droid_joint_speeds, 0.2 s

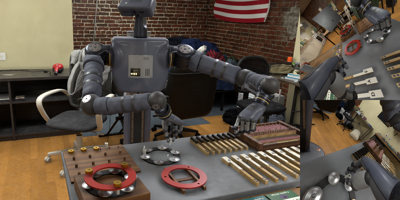R joints 56 3 -65 81 85 -86 -62, 413 117 60, 0 0 -100, -64 77 0, 6, tips 15 36 124, 24 56 126, 6 57 125, -10 42 60, -22 41 55. L joints 55 63 -46 79 102 -75 -53, 559 385 131, 0 0 -100, -50 87 0, 31, tips 16 -15 107, 16 -79 108, 6 -44 74, -9 -40 66, -21 -39 59. Torso joints 672. Base. Camera 1655 -99 584, -96 9 -27, 9 100 3

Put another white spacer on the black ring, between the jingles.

[-0.02, 0.00, -0.01, -0.02, -0.01, 0.01, -0.02, 1.00, 0.000, 0.000, 0.000, 0.000, 0.000, 0.000, 0.000, 0.000, 0.000, 0.000, 0.000, 0.000, 0.000, 0.000, 0.000, 0.00, 0.00, 0.00, -0.01, 0.00, 0.00, 0.00, 0.68, 0.000, 0.000, 0.000, 0.000, 0.000, 0.000, 0.000, 0.000, 0.000, 0.000, 0.000, 0.000, 0.000, 0.000, 0.000, 0.000, 0.000, 0.000, 0.00]
